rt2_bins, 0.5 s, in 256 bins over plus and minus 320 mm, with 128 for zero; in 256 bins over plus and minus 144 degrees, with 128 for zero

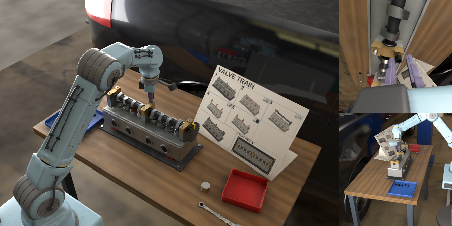R 619 14 196, 0 0 -100, 89 46 0, 21. Base. Camera -224 -666 1030, 63 44 -64, 57 -82 0

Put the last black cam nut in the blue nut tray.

0 126 130 128 128 128 97 182 128 128 128
